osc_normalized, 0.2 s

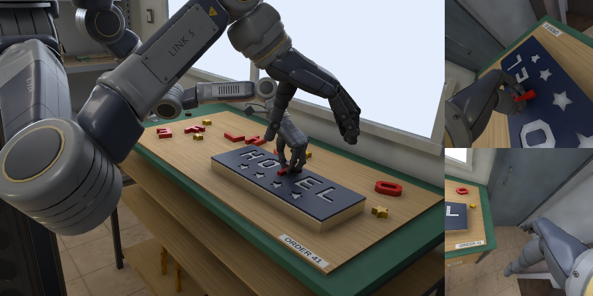R 522 -239 333, 7 7 -99, 100 -4 7, 96, tips 15 -12 123, 21 106 124, 4 106 125, -13 107 122, -28 104 102. L 588 191 65, 2 -2 -100, -65 76 -3, 9, tips 15 -32 124, 24 -54 126, 6 -56 125, -10 -43 56, -22 -42 50. Base. Camera 384 -779 533, 1 92 -39, 100 0 1

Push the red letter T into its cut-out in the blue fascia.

[0.000, 0.000, 0.000, 0.000, 0.000, 0.000, -1.00, 0.000, 0.000, 0.000, 0.000, 0.000, 0.000, 0.000, 0.000, 0.000, 0.000, 0.000, 0.000, 0.000, 0.000, 0.000, 0.003, 0.003, 0.008, 0.000, 0.000, 0.000, 1.00, -0.019, 0.107, 0.034, 0.020, -0.077, 0.034, 0.002, -0.034, 0.015, 0.000, 0.000, 0.000, 0.000, 0.000, 0.000, 0.000, 0.000, 0.000]
